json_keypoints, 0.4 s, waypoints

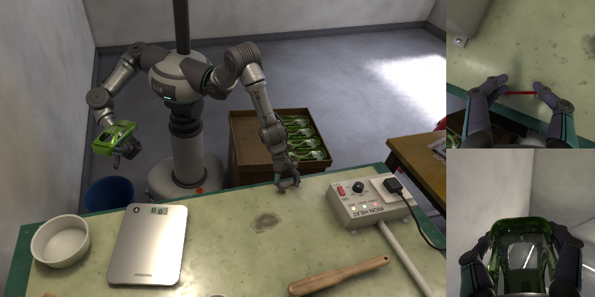R 423 15 813, 70 18 69, -25 97 0, 64, tips 0 -38 96, 8 37 97, -8 38 97. L 220 552 774, 20 54 -82, 87 -49 -12, 31, tips 0 21 96, 8 -21 97, -8 -21 96. Camera 819 663 1491, -62 -35 -70, -52 85 3
{"right": {"points": [339.4, -6.7, 730.1, 434.1, -25.5, 812.9, 412.9, 55.9, 813.0], "thumb": [0.0, -37.7, 96.2], "index": [7.6, 36.8, 96.9], "middle": [-7.6, 38.5, 96.8]}, "left": {"points": [196.7, 487.0, 871.7, 242.1, 539.8, 770.7, 198.3, 564.5, 776.6], "thumb": [0.0, 21.3, 95.9], "index": [7.6, -20.6, 96.7], "middle": [-7.6, -20.6, 96.4]}}

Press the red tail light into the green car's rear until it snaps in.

{"right": {"points": [339.3, -6.6, 730.8, 432.4, -18.1, 813.2, 415.0, 48.8, 813.3], "thumb": [0.0, 0.2, 88.1], "index": [7.6, 9.6, 93.1], "middle": [-7.6, 5.4, 93.7]}, "left": {"points": [206.8, 481.2, 871.3, 242.1, 541.2, 770.3, 194.4, 557.7, 776.2], "thumb": [0.0, 21.1, 95.9], "index": [7.6, -20.9, 96.7], "middle": [-7.6, -20.9, 96.5]}}
